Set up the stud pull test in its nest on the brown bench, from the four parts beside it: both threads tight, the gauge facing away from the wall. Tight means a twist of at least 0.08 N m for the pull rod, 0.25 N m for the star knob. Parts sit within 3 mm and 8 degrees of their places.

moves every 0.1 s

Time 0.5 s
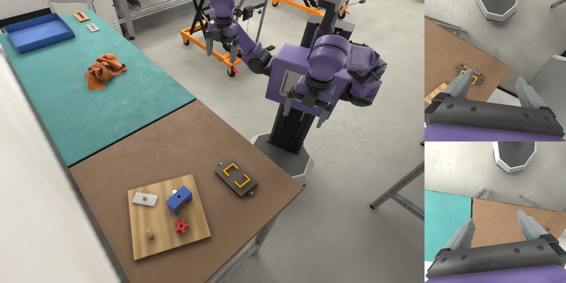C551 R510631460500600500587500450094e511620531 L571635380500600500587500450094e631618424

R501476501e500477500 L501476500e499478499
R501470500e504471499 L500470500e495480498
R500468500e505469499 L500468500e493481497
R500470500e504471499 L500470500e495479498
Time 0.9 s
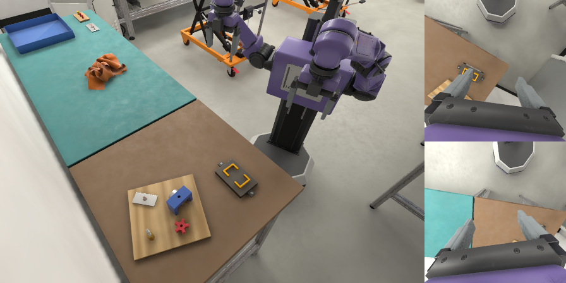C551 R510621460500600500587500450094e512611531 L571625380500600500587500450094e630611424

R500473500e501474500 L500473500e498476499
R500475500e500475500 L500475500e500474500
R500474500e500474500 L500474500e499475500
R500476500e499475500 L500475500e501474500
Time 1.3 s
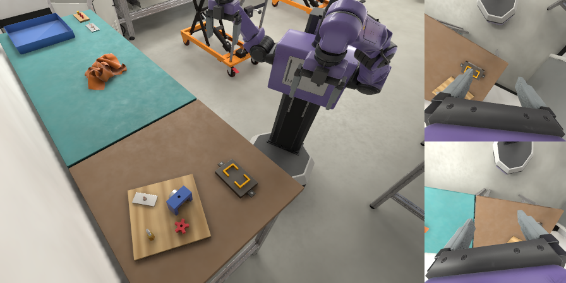C551 R510612460500600500587500450094e513601531 L571615380500600500587500450094e630602424

R500475500e499475500 L500475500e500474500
R500475500e500475500 L500475500e500474500
R500475500e499475500 L500475500e501474500
R500475500e499475500 L500475500e501474500
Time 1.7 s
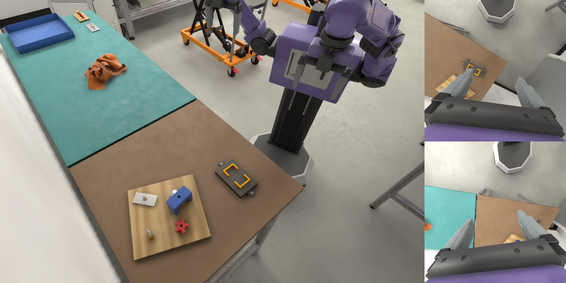C551 R510603460500600500587500450094e513592531 L571606380500600500587500450094e630593424

R500474500e500474500 L500474500e500475500
R500474500e500474500 L500474500e500474500
R501474500e500474500 L500474500e500474500
R501474500e499475500 L500475500e501474500
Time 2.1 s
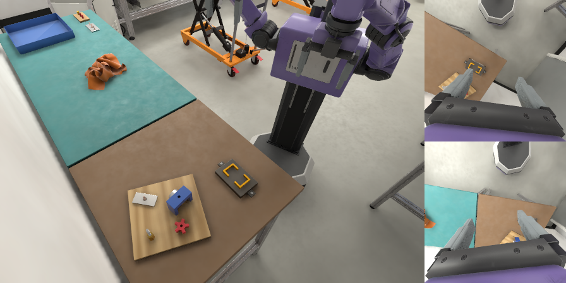C551 R510594460500600500587500450094e513583531 L571597381500600500587500450094e630584424

R500474500e500475500 L501474500e500475500
R500475500e500475500 L501475500e500475500
R500478500e498478501 L500478500e503472501
R500484501e494482501 L500484500e506470503
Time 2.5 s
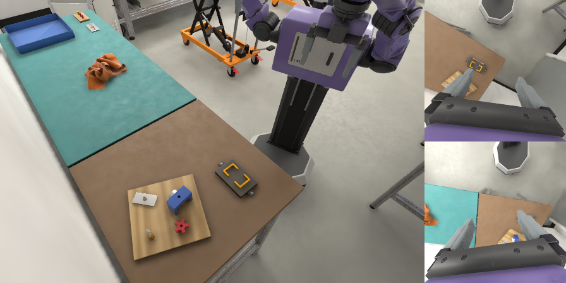C551 R510585459500600500587500450094e513574531 L571589381500600500587500450094e630575424

R500490501e495490501 L500490500e506479503
R500496500
hold
R500500499
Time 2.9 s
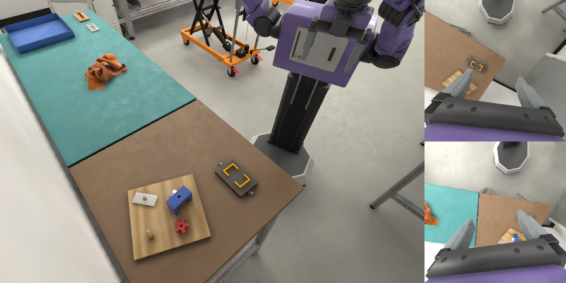C551 R510583460500600500587500450094e511572531 L571586381500600500587500450094e631569424

hold
hold
hold
B504500499
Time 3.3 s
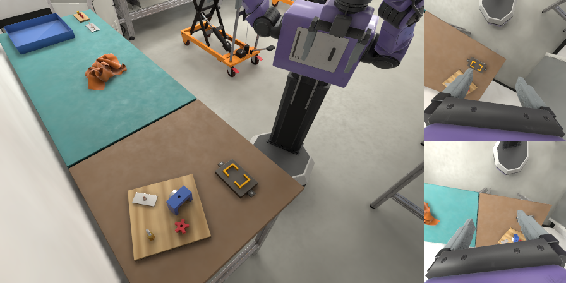C551 R510583460500600500587500450094e511572531 L571586381500600500587500450094e631569424

B513500496
B526500492
L498502496 B539500487
B550499483
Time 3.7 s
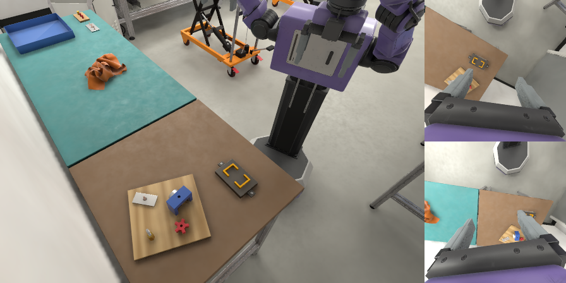C551 R504582453500600499586500448094e507572525 L563586373500600500585500448094e625569417

B560499480
B566499479
L499500500 B569499479
B569498476
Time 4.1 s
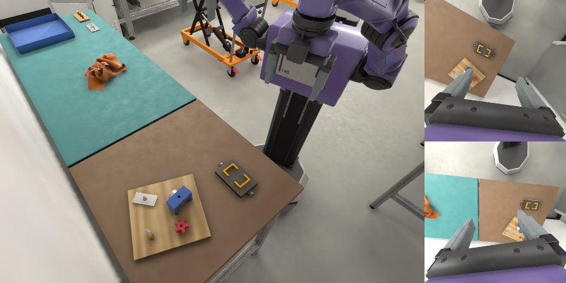C551 R487583437500600500582500443094e495572511 L541586354500600500582500443094e608569395

B567498477
B562499481
B553499485
B542499487
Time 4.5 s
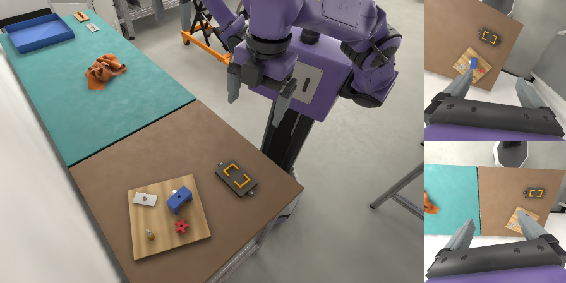C551 R470583424500600500579500439094e483572497 L520587338500600500579500439094e588570375

B530499490
B517500496
B505500503
B500500514
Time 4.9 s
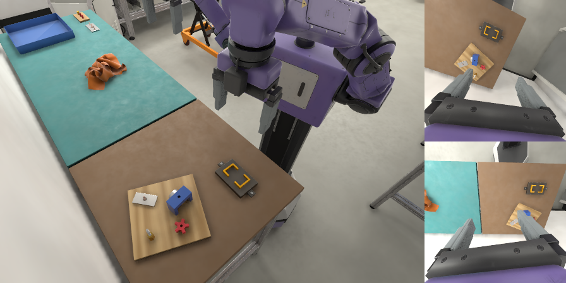C551 R466583421500600500579500438094e479572492 L516587334500600500579500438094e582570369

B499500529
R502499499 L503499499 B500500544
B499500557
L502501496 B500500567
